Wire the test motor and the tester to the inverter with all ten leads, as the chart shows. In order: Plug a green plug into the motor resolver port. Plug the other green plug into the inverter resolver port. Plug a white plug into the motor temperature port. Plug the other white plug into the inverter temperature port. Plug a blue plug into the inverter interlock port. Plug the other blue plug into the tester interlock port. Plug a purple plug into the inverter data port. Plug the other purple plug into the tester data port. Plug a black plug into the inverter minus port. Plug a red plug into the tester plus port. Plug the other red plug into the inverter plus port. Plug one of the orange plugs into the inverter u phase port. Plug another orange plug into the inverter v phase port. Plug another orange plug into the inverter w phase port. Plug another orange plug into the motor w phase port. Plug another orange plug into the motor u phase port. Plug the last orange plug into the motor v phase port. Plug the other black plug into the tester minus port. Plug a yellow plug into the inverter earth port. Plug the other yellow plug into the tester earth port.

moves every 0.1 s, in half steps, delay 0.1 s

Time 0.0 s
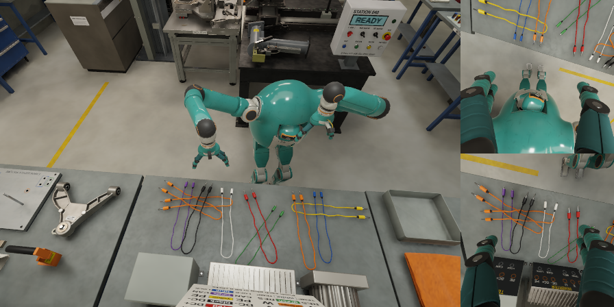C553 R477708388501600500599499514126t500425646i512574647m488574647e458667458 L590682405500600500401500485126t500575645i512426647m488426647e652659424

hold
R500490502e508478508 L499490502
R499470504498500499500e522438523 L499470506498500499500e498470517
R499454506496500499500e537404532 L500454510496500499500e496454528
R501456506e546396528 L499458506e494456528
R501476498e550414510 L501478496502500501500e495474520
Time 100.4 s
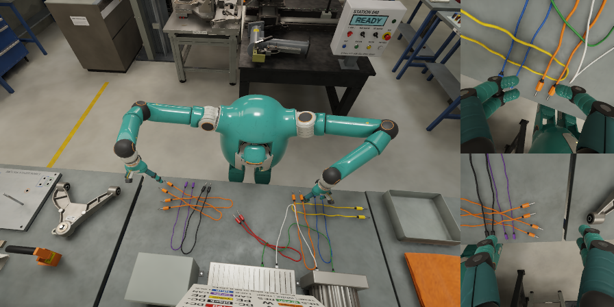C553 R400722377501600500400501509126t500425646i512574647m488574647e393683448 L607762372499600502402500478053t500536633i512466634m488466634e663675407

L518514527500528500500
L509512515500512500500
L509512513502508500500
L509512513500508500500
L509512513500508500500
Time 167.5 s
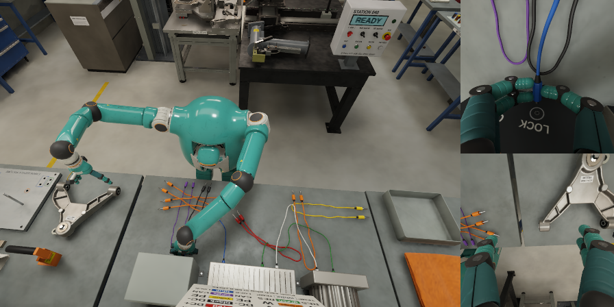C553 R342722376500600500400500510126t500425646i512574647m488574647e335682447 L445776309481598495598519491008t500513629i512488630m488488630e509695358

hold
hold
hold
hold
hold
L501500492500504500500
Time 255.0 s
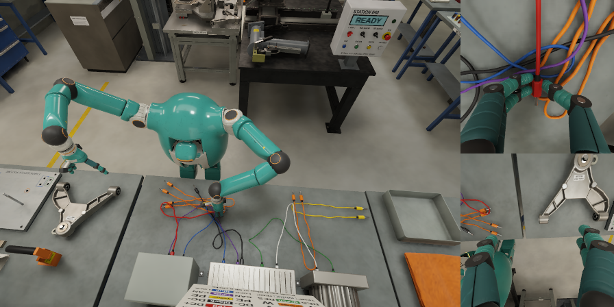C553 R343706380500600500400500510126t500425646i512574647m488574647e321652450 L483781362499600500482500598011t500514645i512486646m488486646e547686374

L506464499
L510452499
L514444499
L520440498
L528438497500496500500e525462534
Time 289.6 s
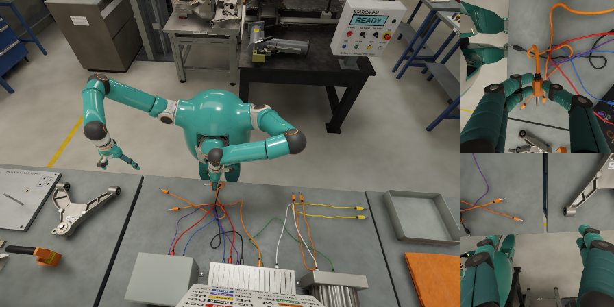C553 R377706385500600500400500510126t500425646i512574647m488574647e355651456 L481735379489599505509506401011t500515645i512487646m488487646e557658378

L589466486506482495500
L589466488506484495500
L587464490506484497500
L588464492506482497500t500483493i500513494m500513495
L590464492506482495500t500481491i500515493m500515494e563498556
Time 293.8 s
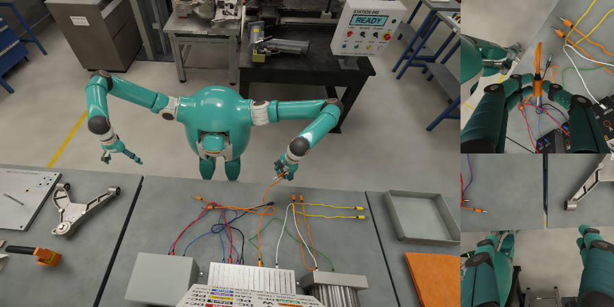C553 R378706392500600500400500509126t500425646i512574647m488574647e356651463 L558721382493599513547514413010t500515645i512487646m488487646e610667431

L484586522502520504500
L474582522500520504500
L462578524498518502500
L454574522498518502500
L448570521500518504500e482504457
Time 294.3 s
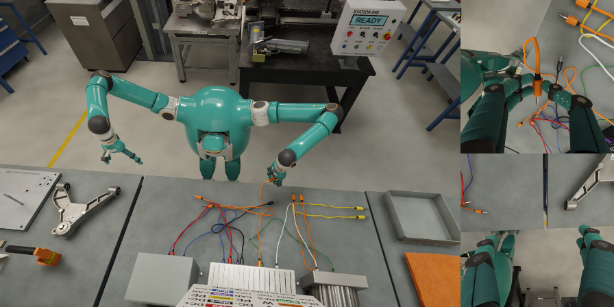C553 R378706392500600500400500509126t500425646i512574647m488574647e356651463 L551743388494599515530516406010t500515645i512487646m488487646e610670428

L443566519500518504500e479504446
L439562518496518504500e471506440
L433560518494518505500t500481491i500517492m500515494
L429550514490518505500t500480490i500518491m500516493
L427550515490518505500t500481491i500517492m500515494
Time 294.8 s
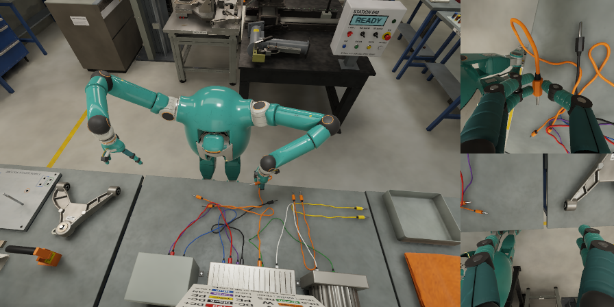C553 R378706392500600500400500509126t500425646i512574647m488574647e356651463 L535761393493599514512515402010t500515645i512487646m488487646e603673413

L423544511488520505500t500480491i500518492m500516494
L420538507488520505500t500479490m500517493
L418536505488518505500
L418534503488514505500t500481491i500517493m500515494e424528435
L428534502490510505500t500480490i500518492m500516493e427528446
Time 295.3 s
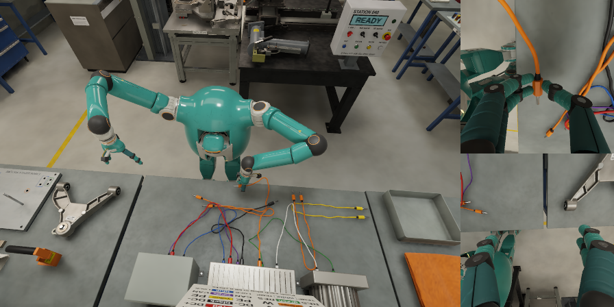C553 R378706392500600500400500509126t500425646i512574647m488574647e356651463 L513772395491599505494505400010t500515645i512487646m488488647e587680392

L440532501494506503500t500479490m500517493
L456528504496502500500
L470524503t500481491i500517492m500515494
L480522502t500485494i500514494m500512496
L486520501
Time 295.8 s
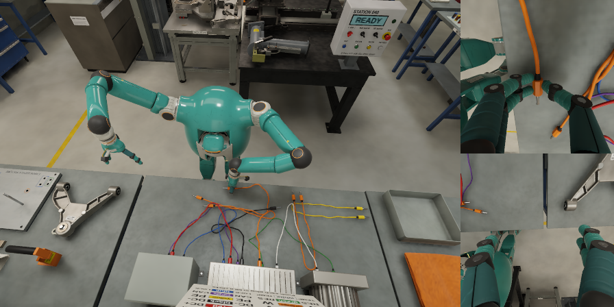C553 R378706392500600500400500509126t500425646i512574647m488574647e356651463 L500780396490600501491500400011t500515645i512487646m488487647e571688382

L494512501m500512495
L498504500
L500500500
hold
Lt500488495i500510496m500509497
Lt500496499i500504499m500503499
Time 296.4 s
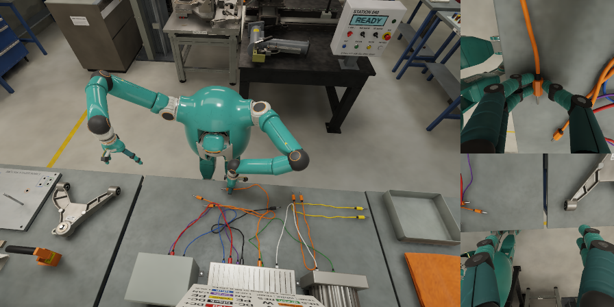C553 R378706392500600500400500509126t500425646i512574647m488574647e356651463 L498782396490599501491500400011t500515645i512487646m488488647e569690380

Lt500501500i500499500m500499500
Lt500502500i500498500m500498500
Lt500503500i500497500m500497500
Lt500504500i500496500m500495500
Lt500505500i500494500m500493500
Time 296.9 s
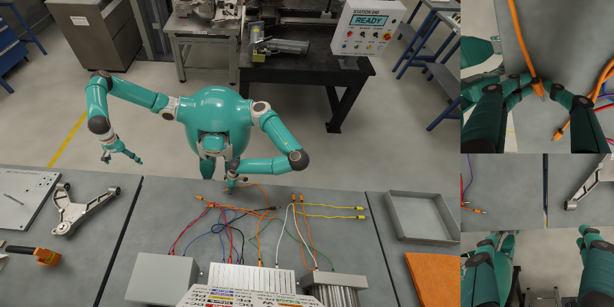C553 R378706392500600500400500509126t500425646i512574647m488574647e356651463 L498782396490599501491500400017t500519646i512484646m488485647e569690380

hold
hold
hold
hold
hold
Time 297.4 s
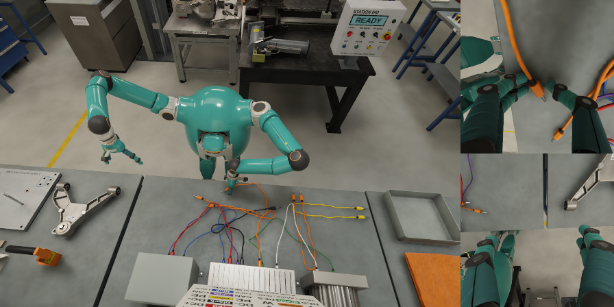C553 R378706392500600500400500509126t500425646i512574647m488574647e356651463 L498782396490599501491500400027t500523646i512478646m488479647e569690380

L500498500
L500480500
L500462500
L500454500e507462507
L500458500e505462508
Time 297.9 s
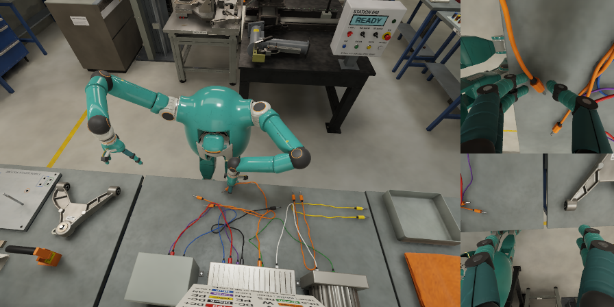C553 R378706392500600500400500509126t500425646i512574647m488574647e356651463 L498777396490599501491500400027t500523646i512478646m488479647e570687381

L500474500
L500492500500500500500
hold
hold
hold
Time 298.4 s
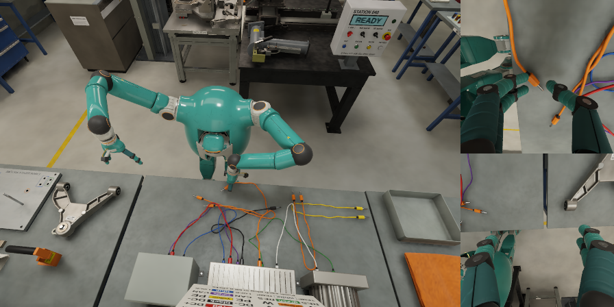C553 R378706392500600500400500509126t500425646i512574647m488574647e356651463 L498772396490599501491500400027t500523646i512478646m488479647e570682382

hold
L515498491500508500500t500499499m500501499
L532494481500520500500i500501500
L546490474500544502500t500499500
L554488471500570502500
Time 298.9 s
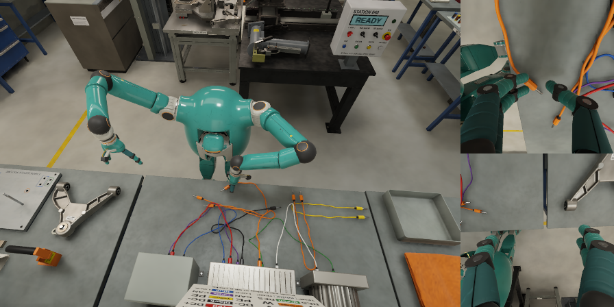C553 R378706392500600500400500509126t500425646i512574647m488574647e356651463 L503771393490599502480500402026t500522645i512479646m488480646e574681384

L555486469500584500500e543478532
L553486469500590500500e535480527
L553486469500594500500e530488525
L555488467500596500500e528494524
L557486467498596502500e526492526
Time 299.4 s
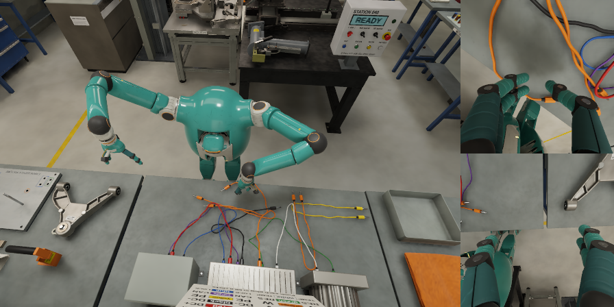C553 R378706392500600500400500509126t500425646i512574647m488574647e356652463 L518768385495599509415500447025t500522646i512479646m488480646e586677392

L557488469500600502500
L559486467500602500500
L561486464498604500500
L563490466498606500500e522494524
L563492468500606500500e522496524
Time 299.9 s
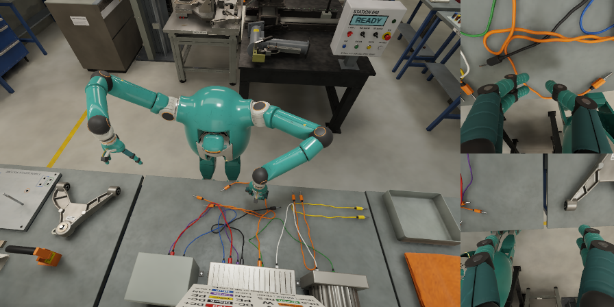C553 R378706392500600500400500509126t500425646i512574647m488574647e356652463 L535764376503599510407500537025t500522646i512479646m488480646e593676399

L563498468500606500500e520496524
L566508470500606500500
L566520474498596500500
L565538482500578500500
L555542487500552500500
